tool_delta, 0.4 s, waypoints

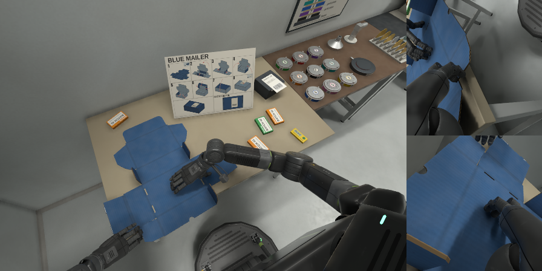R -36 889 281, -2 100 -1, -88 -2 -47, 96, tips 15 -37 105, 21 130 107, 4 130 108, -13 131 105, -31 125 83. L -297 862 37, -31 92 26, -85 -14 -52, 96, tips 15 36 106, 22 -127 109, 4 -130 108, -13 -131 104, -31 -125 83. Base. Camera 885, 1 86 51, 100 -1 0

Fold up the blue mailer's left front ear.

R502498504501501500500t501500500i500500500m500497502r500500500l500500500 L502493480503496487500t500500500i499493495m500500500l500500500
